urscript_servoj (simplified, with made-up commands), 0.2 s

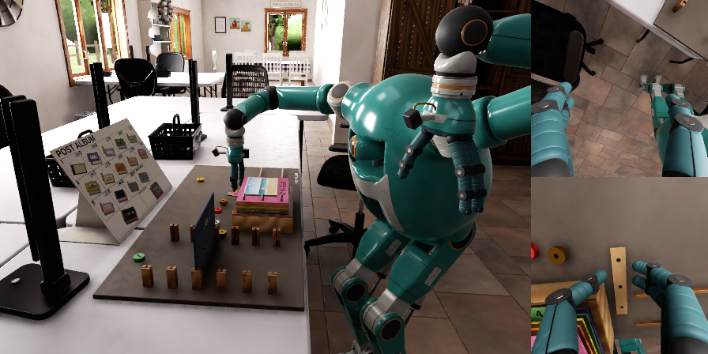R joints 71 81 -50 114 -96 85 -13, 453 -306 793, -1 0 -100, -45 -89 0, 35, tips 0 -27 145, 12 26 147, -12 25 147. L joints 85 129 -42 120 -55 96 -66, 319 424 1053, 0 0 -100, 0 -100 0, 126, tips 0 75 145, 12 -74 147, -12 -74 147. Torso joints 393. Base. Camera 776 847 1275, -33 -88 -35, -94 35 1
right: servoj([1.2382, 1.4158, -0.8789, 1.9937, -1.6726, 1.4769, -0.2254])
right: rq_move(184)
right: set_thumb([0.000, -0.027, 0.145])
right: set_index([0.012, 0.026, 0.147])
right: set_middle([-0.012, 0.025, 0.147])
left: servoj([1.4914, 2.2592, -0.7320, 2.0921, -0.9673, 1.6804, -1.1534])
left: rq_move(0)
left: set_thumb([0.000, 0.075, 0.145])
left: set_index([0.012, -0.074, 0.147])
left: set_middle([-0.012, -0.074, 0.147])
set_torso([0.393])
set_base([0.000, 0.000, 0.0000])

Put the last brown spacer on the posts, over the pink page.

right: servoj([1.2349, 1.4140, -0.8805, 1.9922, -1.6759, 1.4733, -0.2263])
right: set_index([0.012, 0.025, 0.147])
set_base([0.000, 0.000, -0.0004])
